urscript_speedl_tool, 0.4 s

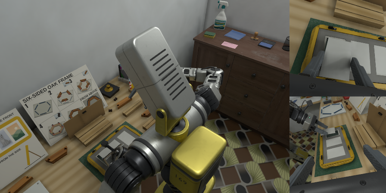R -62 829 869, -62 46 -64, -73 -1 69, 110. L -207 952 614, -47 74 49, 69 -4 72, 59. Base. Camera 1014, -2 67 74, 100 3 0

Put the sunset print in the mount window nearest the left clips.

speedl(in_tool([-0.003, 0.001, -0.003, -0.03, -0.03, 0.05]), a=5) # right
rq_move(0) # right
speedl(in_tool([-0.017, -0.016, 0.018, 0.15, -0.02, -0.05]), a=5) # left
rq_move(127) # left
set_base([0.000, 0.000, 0.000])
